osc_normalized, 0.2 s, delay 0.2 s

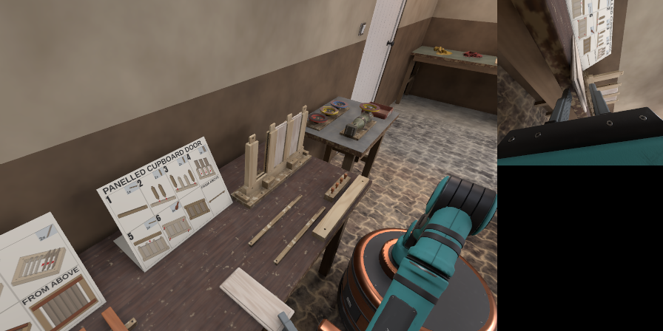R 325 736 6, 94 -35 0, 0 0 100, 34. Base. Camera 195 1075 774, 51 -64 -58, -77 -64 3

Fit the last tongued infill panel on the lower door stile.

[0.002, -0.002, -0.002, 0.000, 0.000, 0.000, 0.92, 0.000, 0.000, 0.000]
